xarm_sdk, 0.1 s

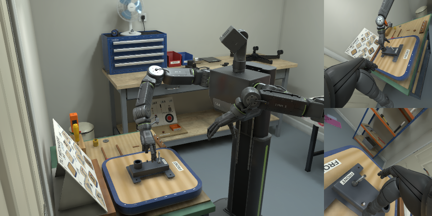R 583 -49 164, 5 -1 -100, 27 96 0, 81, tips 12 -11 103, 20 89 104, 5 89 106, -8 34 55, -18 33 50. L 430 252 330, 0 0 -100, -71 70 0, 81, tips 13 10 103, 18 -89 104, 3 -90 105, -11 -90 102, -24 -88 86. Base. Camera 1275 1001 890, -55 -75 -36, -81 59 -1
right.set_servo_cartesian([583.4, -48.7, 163.6, 179.7, 2.9, 164.6])
right.set_gripper_position(850)
right.move_thumb(12.4, -10.9, 103.1)
right.move_index(20.1, 89.3, 104.2)
right.move_middle(5.4, 89.5, 105.7)
right.move_ring(-8.3, 33.5, 55.3)
right.move_little(-18.1, 33.0, 50.2)
left.set_servo_cartesian([430.4, 252.0, 330.2, 179.8, -0.1, -134.6])
left.set_gripper_position(850)
left.move_thumb(12.6, 10.3, 103.3)
left.move_index(17.7, -89.1, 104.2)
left.move_middle(3.3, -89.6, 105.2)
left.move_ring(-10.5, -90.1, 102.1)
left.move_little(-23.6, -87.9, 85.7)
base.move(0.0, 0.0, 0.0)

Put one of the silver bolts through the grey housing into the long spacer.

right.set_servo_cartesian([584.2, -48.7, 167.5, 179.7, 2.8, 164.7])
right.move_thumb(12.4, -11.6, 102.9)
right.move_index(20.0, 89.3, 104.3)
right.move_middle(5.4, 89.6, 105.6)
right.move_ring(-8.4, 33.4, 55.3)
right.move_little(-17.7, 33.0, 49.6)
left.set_servo_cartesian([430.6, 251.9, 330.2, 179.8, -0.1, -134.6])
base.move(0.0, -0.1, 0.0)
